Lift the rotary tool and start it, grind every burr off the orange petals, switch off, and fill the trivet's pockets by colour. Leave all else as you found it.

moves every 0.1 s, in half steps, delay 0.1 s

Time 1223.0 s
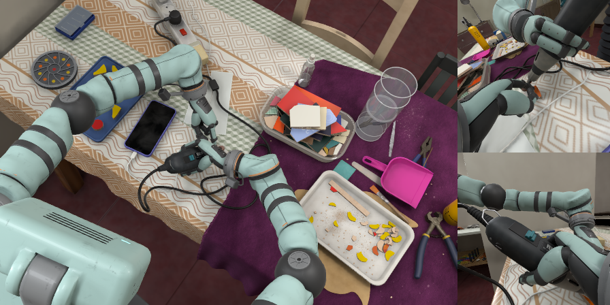C564 R496770370417553480461473588013t509514606i516545602m504535592e552725295 L505786395474592472413491549000t527435580i524408602m504466554e440731378

hold
hold
hold
hold
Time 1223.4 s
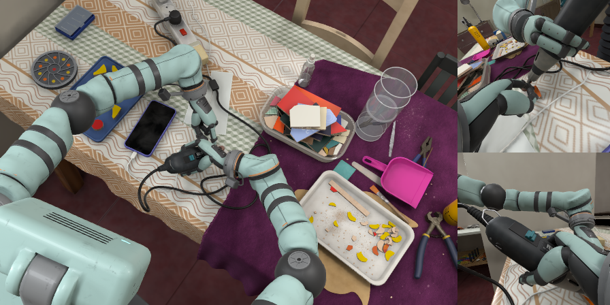C564 R496770370417553480461473588013t509514606i516545602m504535592e552725295 L505786395474592472413491549000t527435580i524408602m504466554e440731378

R501496502
hold
hold
hold
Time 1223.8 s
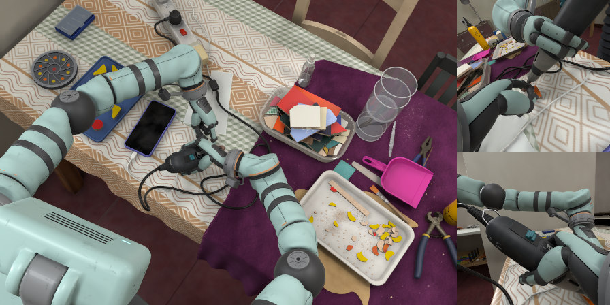C564 R496770370417553480461473588013t509514606i516545602m504535592e552725295 L505786395474592472413491549000t527435580i524408602m504466554e440731378

Li493512503
hold
R502496499
R504496499
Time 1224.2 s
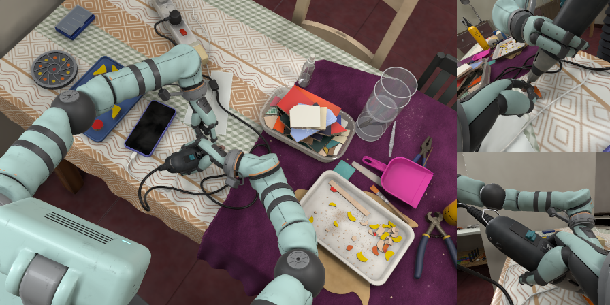C564 R496770370417552480461473588013t509514606i516545602m504535592e552725295 L505786395474592472413491549000t527435580i524408602m504466554e440731378

R509492498
R515486493
R523482483499500498500
R534474466497502497500
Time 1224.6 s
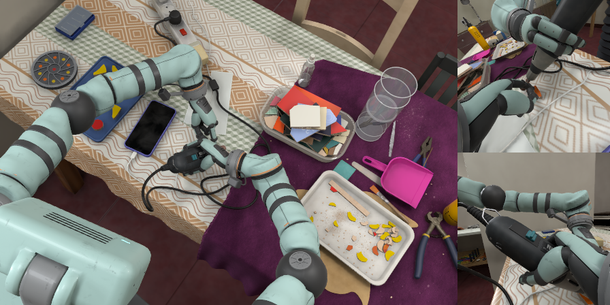C564 R498769369417552480461473588013t509514606i516545602m504535592e555723293 L505786395474592471413491549000t527435580i524408602m504466554e440731378

R543468448496502498500 L495514497
R548462436496502498500 L495506497
R551460430496502495500 L495496497
R551458428496500495500 L495484497506496508500i494511503
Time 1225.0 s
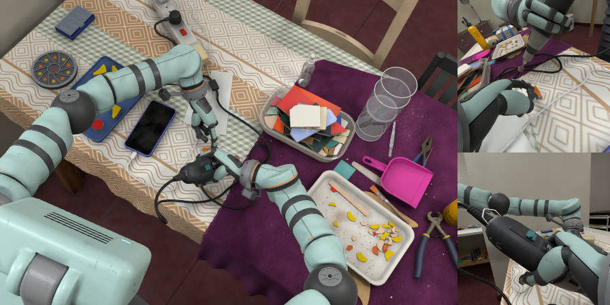C564 R506764360418553480463475589013t509514606i516545602m504535592e565717284 L505786395474592472413490549000t527435580i523408602m504466554e440731379

R550458426495500497500 L496474495508488506500e476478512
R547458429495500497500 L501476492513472502500i501500500e457480518
R542462433496500495500 L505482488516458500500i505493498e446486514
R531470447496500495500 L507490486514450498500i506491498e448488510
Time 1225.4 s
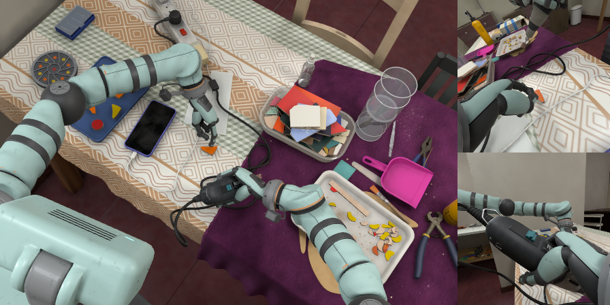C564 R518755343419555480464479591013t509514606i516545602m504535592e577704265 L505782395475593474407484534000t527435580i519417605m504466554e430726383

R521480466 L507494486514448498500i504492498
R510490484 L508496488514448498500
L508494488514450498500i501498499
L508494488514450498500
